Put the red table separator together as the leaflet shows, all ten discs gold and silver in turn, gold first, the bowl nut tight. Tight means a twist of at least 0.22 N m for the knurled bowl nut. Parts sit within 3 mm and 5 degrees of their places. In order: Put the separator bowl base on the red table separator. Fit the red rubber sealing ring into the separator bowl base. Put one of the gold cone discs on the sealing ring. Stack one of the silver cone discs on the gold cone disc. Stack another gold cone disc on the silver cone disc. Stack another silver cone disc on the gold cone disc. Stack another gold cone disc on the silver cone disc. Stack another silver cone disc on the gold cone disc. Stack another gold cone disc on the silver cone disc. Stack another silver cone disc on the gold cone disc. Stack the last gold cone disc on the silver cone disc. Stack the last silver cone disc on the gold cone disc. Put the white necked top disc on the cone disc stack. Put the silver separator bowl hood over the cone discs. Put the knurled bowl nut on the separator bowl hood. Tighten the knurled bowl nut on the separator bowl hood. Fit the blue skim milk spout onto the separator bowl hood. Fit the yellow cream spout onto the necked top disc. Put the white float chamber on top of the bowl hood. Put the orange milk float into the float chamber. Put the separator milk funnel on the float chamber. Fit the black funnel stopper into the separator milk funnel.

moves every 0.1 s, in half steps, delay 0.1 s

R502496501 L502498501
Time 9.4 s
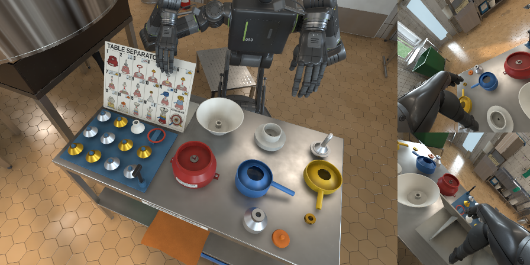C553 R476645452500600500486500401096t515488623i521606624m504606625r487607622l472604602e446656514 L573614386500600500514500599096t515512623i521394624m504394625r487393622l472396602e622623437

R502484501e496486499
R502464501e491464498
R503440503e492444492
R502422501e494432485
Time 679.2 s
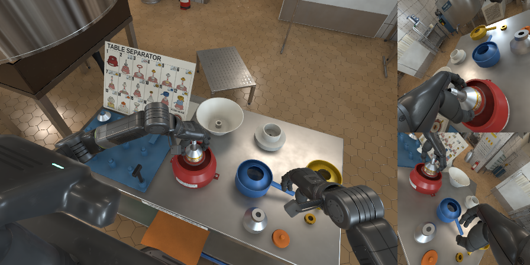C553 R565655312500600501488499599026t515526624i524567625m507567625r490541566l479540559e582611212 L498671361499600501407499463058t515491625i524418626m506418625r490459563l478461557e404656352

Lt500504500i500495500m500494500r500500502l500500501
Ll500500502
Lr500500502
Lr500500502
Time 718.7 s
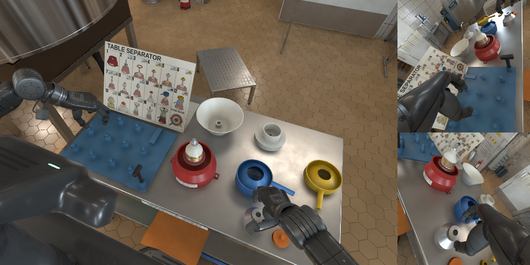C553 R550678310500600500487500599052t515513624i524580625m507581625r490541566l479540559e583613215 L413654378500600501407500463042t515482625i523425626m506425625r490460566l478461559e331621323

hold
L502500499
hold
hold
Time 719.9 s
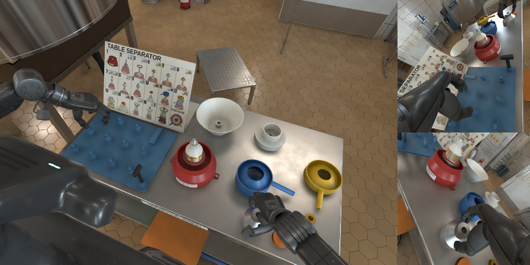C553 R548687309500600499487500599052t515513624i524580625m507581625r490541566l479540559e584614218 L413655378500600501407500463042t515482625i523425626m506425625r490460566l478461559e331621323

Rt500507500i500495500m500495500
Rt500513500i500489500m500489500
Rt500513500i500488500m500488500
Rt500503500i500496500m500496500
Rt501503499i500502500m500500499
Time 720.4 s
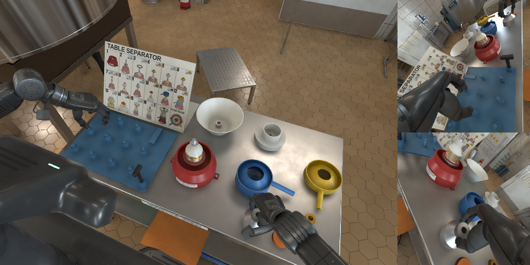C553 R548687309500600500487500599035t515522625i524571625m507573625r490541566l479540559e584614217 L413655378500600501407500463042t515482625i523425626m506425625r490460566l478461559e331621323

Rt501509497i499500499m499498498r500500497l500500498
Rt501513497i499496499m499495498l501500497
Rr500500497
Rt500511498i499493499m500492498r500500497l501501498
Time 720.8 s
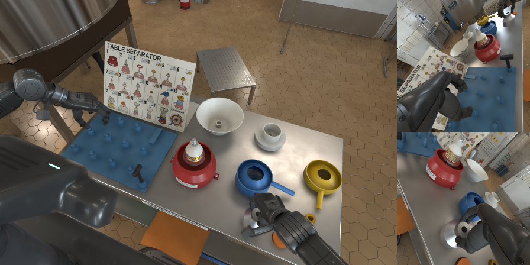C553 R548687309500600500487500599034t515524624i523572625m506574625r490541563l479540557e584614217 L413655378500600501407500463042t515482625i523425626m506425625r490460566l478461559e331621323

Rt500509498i500494499l500500498
Rt500507499i500496499m500494499r500500497l500500498
Rl500500498
Rr499501497l500501498
R499486503i499497500l500501498
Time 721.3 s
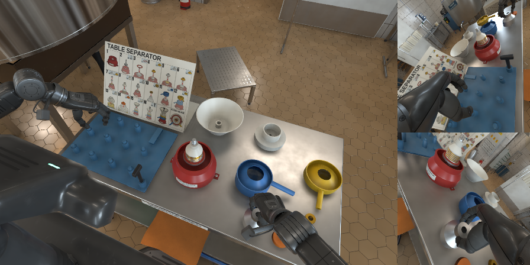C553 R548687309500600500487500599033t515523624i524570625m506573625r491540559l479540554e584614217 L413655378500600501407500463042t515482625i523425626m506425625r490460566l478461559e331621323

R496464506
R483442520500502500500t500510498r500501498l500501498e507486517
R461430541500504500500e512482554
R444426558500506500500t500511498i500496499r500501499e516476584
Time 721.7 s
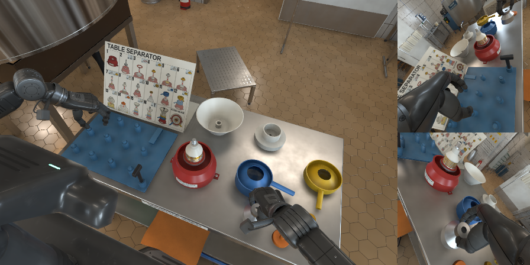C553 R546678312500600500489500599033t515523624i523570625m506573625r490542556l478542551e584613219 L414654378500600501407500463042t515482625i523425626m506425625r490460566l478461559e331621323

R440428563500506500500t500512497i500495499m501493498r500501500
R441428562500506500500t500513497
R442426562500506500500t500514497i499494499m500491498
R441428562500506500500
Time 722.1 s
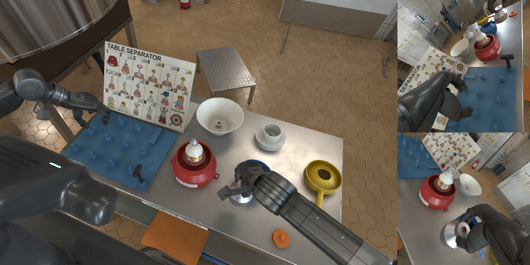C553 R535665324500600500492500600033t515524624i524570625m507573625r490542556l478542551e586608238 L413655378500600501407500463042t515482625i523425626m506425625r490460566l478461559e331621323

R442428562502506499500
R441426560502506499500e473450596
R441426560500506500500e465448591
R442426562501506502500e460448584
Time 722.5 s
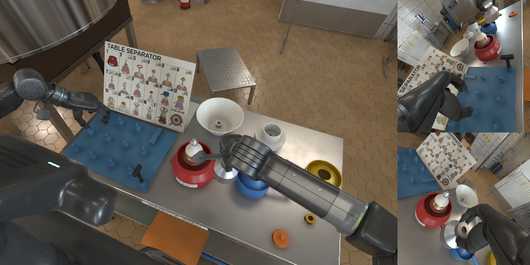C553 R521648338500600500497500600032t514523624i524570625m506572626r490543556l478542551e583599260 L413655378500600501407500463042t515482625i523425626m506425625r490460566l478461559e331621323

R440430563501506502500
R437438566502506499500
R431460568500506500500
R440482563500506500500
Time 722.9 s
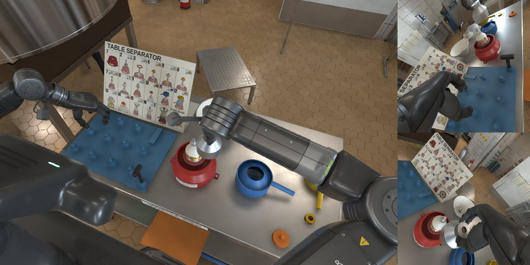C553 R507635353500600500502500600032t514523624i524570625m506572626r490543556l478542551e573589278 L413655378500600501407500463042t515482625i523425626m506425625r490460566l478461559e331621323

R455500547e455492554
R474508526503504501500e472498531
R492504508503502501500e489498511
hold
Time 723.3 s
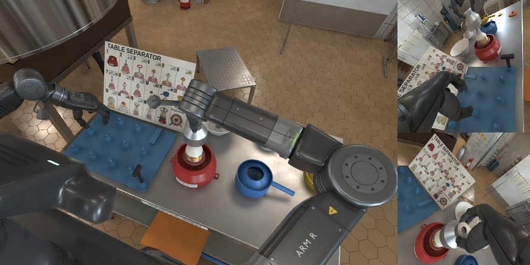C553 R498635362500600499505501600033t514523624i524570625m506572626r490543556l478542551e563587291 L413655378500600500407500463042t515482625i523425626m506425625r490460566l478461559e331621323

hold
hold
R499498498
hold
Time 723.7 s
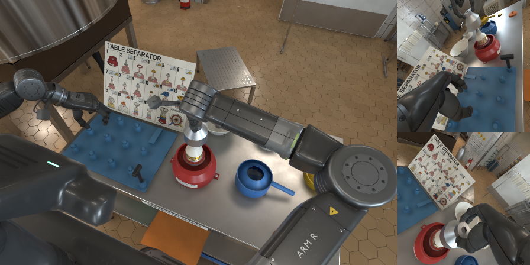C553 R499636362500600500505500600033t514523624i524570625m506572626r490543556l478542551e563586291 L413655378500600501407500463042t515482625i523425626m506425625r490460566l478461559e331621323

R499502494501500497500
R499506492502500495500
R498518494
R498532496
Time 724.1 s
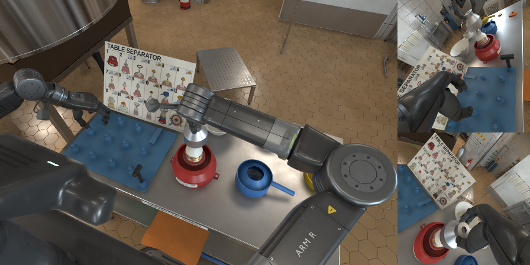C553 R498637361502600501505499600033t514523624i524570625m506572626r490543556l478542551e562586291 L413655378500600501407500463042t515482625i523425626m506425625r490460566l478461559e331621323

R501548497
R504556498
R503548497
R501534497e500510504
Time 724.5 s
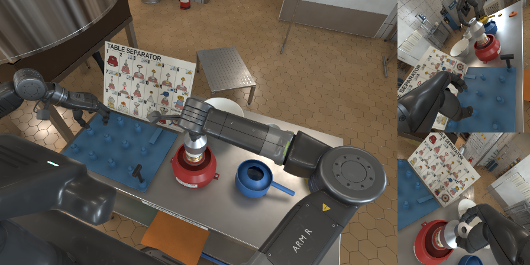C553 R498646362502600501505499600033t514523624i524570625m506572626r490543556l478542551e563592293 L413655378500600501407500463042t515482625i523425626m506425625r490460566l478461559e331621323

R499522498e496508506
R499520498e498510505
R501528497
R503536497
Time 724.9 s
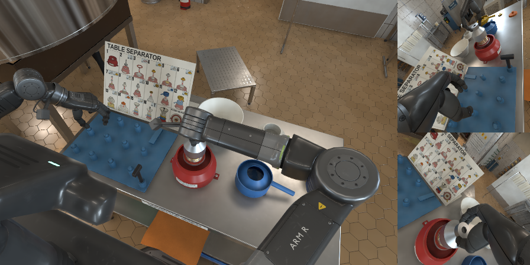C553 R498654362502600501505499600032t514523624i524570625m506572626r490543556l478542551e563594294 L413655378500600501407500463042t515482625i523425626m506425625r490460566l478461559e331621323

R503532497
R503530497 L502498499
R503524497
Rt503514497m500493498
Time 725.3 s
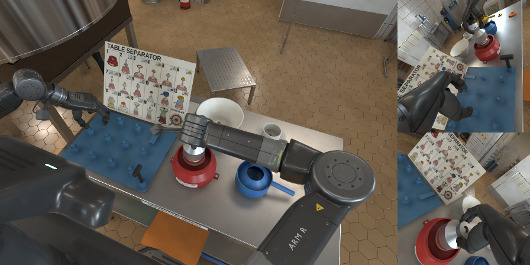C553 R498657361502600502505498600032t513523624i524569625m506572625r490543556l478542551e563597294 L413655378500600501407500463042t515482625i523425626m506425625r490460566l478461559e331621323

hold
hold
R504514498
R504506498
R504498498
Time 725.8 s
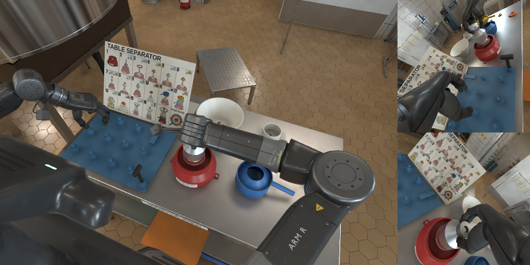C553 R498657361502600502505498600032t513524623i524570625m506572625r490543556l478542551e563597294 L413655378500600501407500463042t515482625i523425626m506425625r490460566l478461559e331621324

R504492498
hold
R501494497
hold
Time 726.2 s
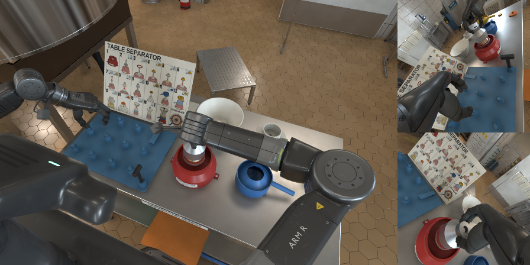C553 R498657362502600501505499600032t514524624i524570625m506572625r490543556l478542551e563597294 L413655378500600500407500463042t515482625i523425626m506425625r490460566l478461559e331621324

hold
hold
Rt500514497
R503494497
R502494495
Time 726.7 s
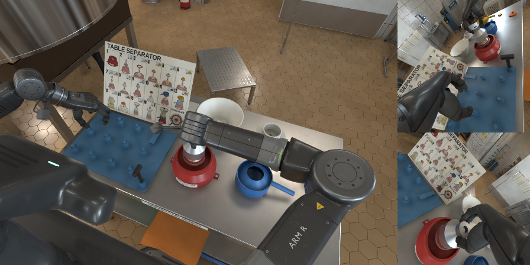C553 R498657361502600501505499600032t514524624i524570625m506572625r490543556l478542551e563597294 L413655378500600501407500463042t515482625i523425626m506425625r490460566l478461559e331621324

hold
hold
hold
R498496496504500494500
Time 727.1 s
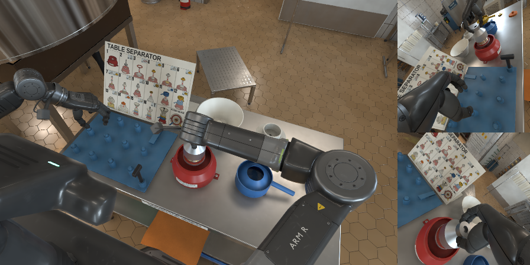C553 R498656361502600501505499600032t514524624i524570625m506572625r490543556l478542551e563597294 L413655378500600501407500463042t515482625i523425626m506425625r490460566l478461559e331621324

R494496496507500491500
R494496496507500491500
R496498495505500491500e487490510
hold
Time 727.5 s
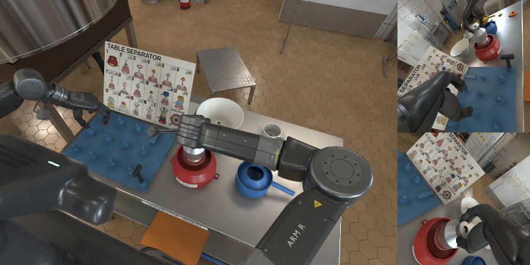C553 R498656361507600504505495600032t514524624i524570625m506572625r490543556l478542551e562596295 L413655378500600501407500463042t515482625i523425626m506425625r490460566l478461559e331621324

hold
hold
R501500497
R501504497
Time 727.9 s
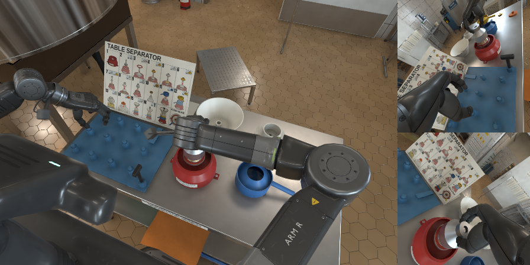C553 R497656361509599505505494600032t514524624i524570625m506572625r490543556l478542551e561595296 L413655378500600501407500463042t515482625i523425626m506425625r490460566l478461559e331622324

R501508497499500498500
R501510497
R501512497
R501512497
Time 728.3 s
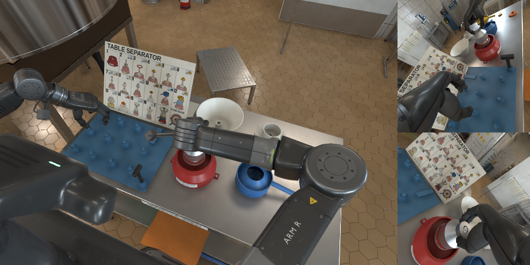C553 R497659361510599505505495600032t514524624i524570625m506572625r490543556l478542551e561596297 L413655378500600501407500463042t515482625i523425626m506425625r490460566l478461559e331622324

R501514497
R501512497
R501506497
Rt500514497
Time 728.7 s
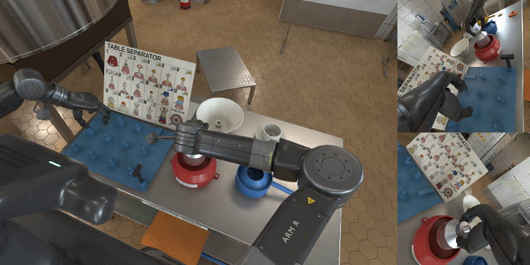C553 R497662361510599505505495600032t514524624i524570625m506572625r490543556l478542551e561598297 L413655378500600501407500463042t515482625i523425626m506425625r490460566l478461559e331622324

hold
hold
R502498499t500507499i500497499m500496499
Rt501500500i500500501m500499500
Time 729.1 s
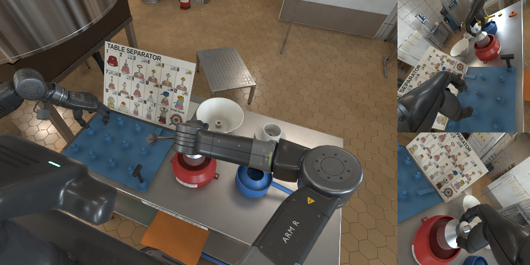C553 R497662361510599505505495600032t513524624i524570625m506572625r490543556l478542551e561598297 L413655378500600501407500463042t515482625i523425626m506425625r490460566l478461559e331622324

Rt500499500i500501500m500501500
R501498497t500499500i500502500m500502500
Rt500499500i500503500m500503500
Rt500498500i500503500m500503500
Rt501494500i500506500m500504500r500499502l500499503
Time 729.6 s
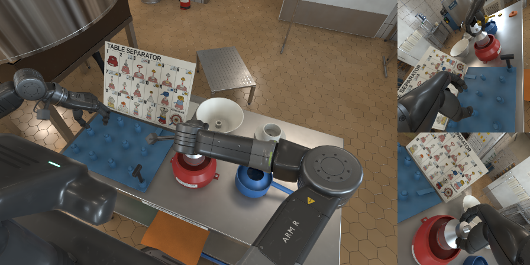C553 R497662361510599505505495600037t513521624i524572626m506575626r490543556l478542551e561598297 L413655378500600501407500463042t515482625i523425626m506425625r490460566l478461559e331622324

Rr500498506
Ri499503500l501498506
Rt501499500l500499503
R501484497r500500502l500500503
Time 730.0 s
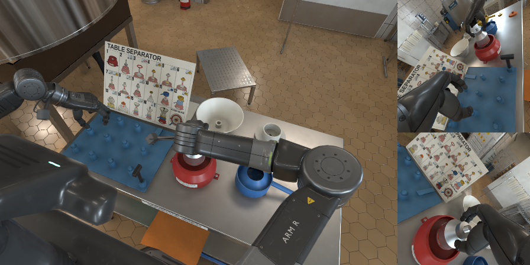C553 R497662361510599505505495600048t514516624i524578626m506578626r490541562l478540556e561598297 L413655378500600501407500463042t515482625i523425626m506425625r490460566l478461559e331622324

R501460497r500500502l500500502e499472494
R514440492500498500500r500500502e510462478 Le500498500
R533434481500492500500r500500502e531464456 Le500498500
R560456468499486503500r500500502l501500501e552488434
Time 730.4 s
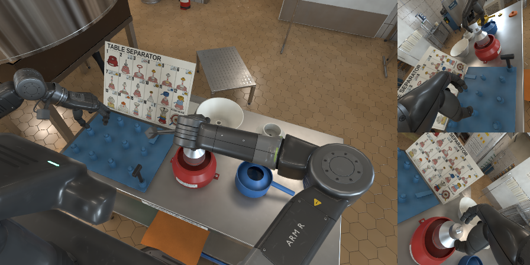C553 R499653360510599505504495600048t515516624i523578626m506579626r490541564l478540558e561594295 L413655378500600500407500463042t515482625i523425626m506425625r490460566l478461559e331621324

R584492458499480503500e569510412
R596526450497476503500e575528396
R598542450496476502500l500499501
R594544451496476502500
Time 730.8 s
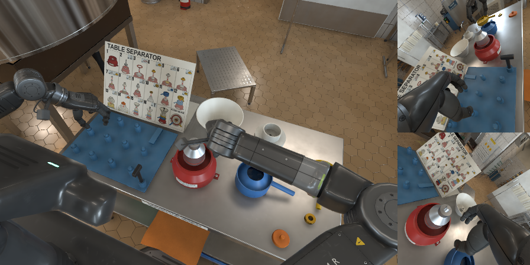C553 R516653351508600505489496599048t515516624i523578626m506579626r490541566l479540559e575595277 L414655378500600501407500463042t515482625i523425626m506425625r490460566l478461559e331621324

R594544451496476502500
R595544453499476503500
R597544452499476503500
R597544452496476502500e515522407
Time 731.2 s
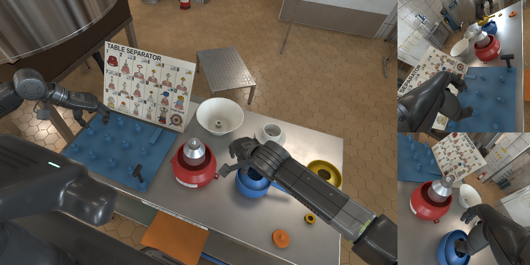C553 R536663341505600505471497596048t515516624i523578626m506579626r490540566l479539560e584603254 L413655378500600501407500463042t515482625i523425626m506425625r490460566l478461559e331621323

R595544453496476502500e508518421
R595546453498476501500e502520434
R593546454498476501500
R593542454498476501500
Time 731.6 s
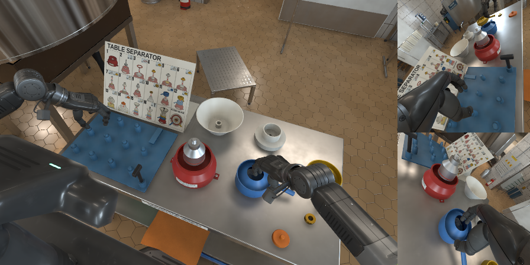C553 R556673331503600503456498590048t515516624i523578626m506579626r490540566l479539560e586608237 L413655378500600501407500463042t515482625i523425626m506425625r490460566l478461559e331621323

R595544453496476502500
R595544453496476502500
R593544454498476501500
R592544455498476501500
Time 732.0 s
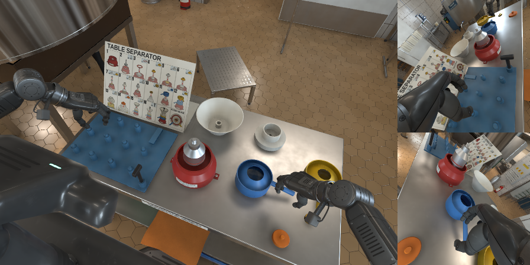C553 R577683321501600502441499581048t515516624i523578626m506579626r490540566l479539560e586612229 L414655378500600501407500463042t515482625i523425626m506425625r490460566l478461559e331621323

R592544456498476501500
R578536465498478501500e502508525
R557528471497484499500
R532514484497490499500
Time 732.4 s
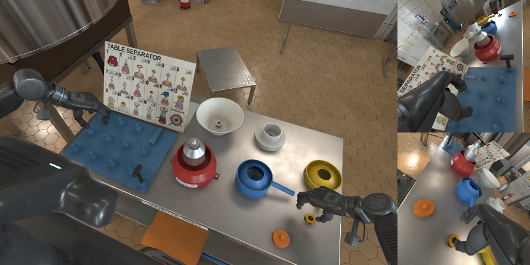C553 R594691312500600501429499570048t515516624i523578626m506579626r490540566l479539560e586615231 L414654378500600501407500463042t515482625i523425626m506425625r490460566l478461559e331621323

R514506492
hold
hold
hold
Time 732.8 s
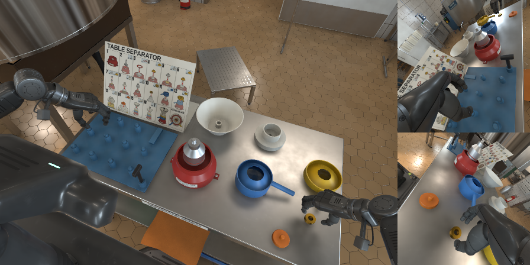C553 R597693310500600500427500568048t515516624i523578626m506579626r490540566l479539560e586616233 L414655378500600501407500463042t515482625i523425626m506425625r490460566l478461559e331621323

hold
R498500501
R496500502
hold
hold
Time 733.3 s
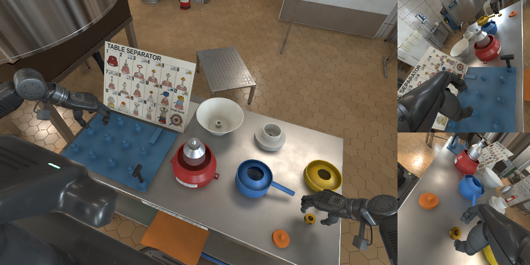C553 R597693311500600500427500568048t515516624i523578626m506579626r490540566l479539560e586616233 L414655378500600501407500463042t515482625i523425626m506425625r490460566l478461559e331621323

hold
R500516500t500503500i500498500m500498500
R500534500t500507499i500496499m500496499r500500499l500501498
R500542500t500502500i500498500m500498500r500499500l501500500
R502534499t500499500r500500501
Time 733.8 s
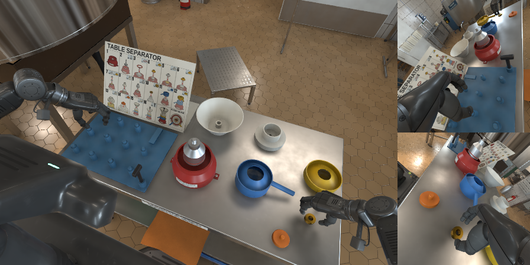C553 R597697311500600500427500568043t515518624i523576625m506577625r490540566l479539559e586617234 L414655378500600501407500463042t515482625i523425626m506425625r490460566l478461559e331621323

R499520498i500501500r500500501l500500501
hold
hold
hold
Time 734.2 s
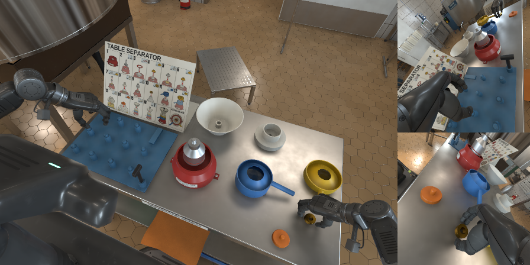C553 R597702310500600500427500568043t515518624i523576625m506576625r490540566l479539560e586619236 L414655378500600501407500463042t515482625i523425626m506425625r490460566l478461559e331621323

hold
Rt500505500i500495500m500495500
Ri500490500
Ri500496500m500495500
Rt500503500i500495500m500495500
Rt500503500m500495500
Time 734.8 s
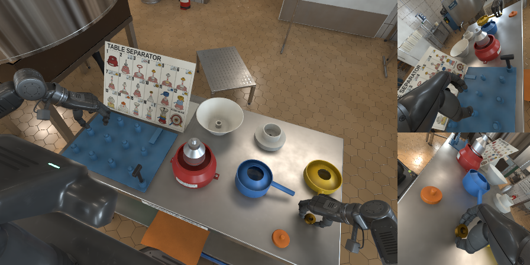C553 R597702310500600500427500568033t515522624i523569625m506571625r490540566l479539560e586619236 L414655378500600501407500463042t515482625i523425626m506425625r490460566l478461559e331621323

Rt500503500
Rt500504500m500498499
Rt501514497i499494498m500493497r500500497l500500498
Rt502523494i499489497m500489496l501500497
Rt502519494i499491497m500490496r500500497
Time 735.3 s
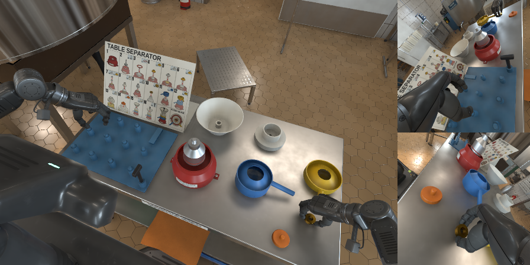C553 R597702310500600500427500568027t515524624i523566625m506568625r490540565l478539559e586619236 L414655378500600501407500463042t515482625i523425626m506425625r490460566l478461559e331621323

Rt501518495i499491498m500490497r500500497l501501497
Rt501515496i499492498m500491497r500500497
Rt501514496i499493498r500500497l500500498
Rt501513497m500492498r500500497l500500498
